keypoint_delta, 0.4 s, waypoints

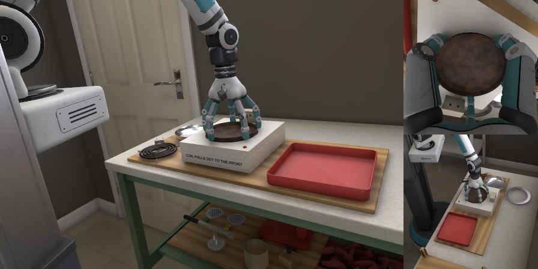R 54 256 809, 0 100 0, -42 0 91, 144, tips 0 -80 148, 74 -25 147, 47 63 147, -48 66 147, -78 -26 147. Base. Camera 1211, -4 31 95, 99 12 0

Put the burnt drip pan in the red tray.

R515443486495500513507500486t500514502i480508503m485483502r515479503l525509503 B500500500
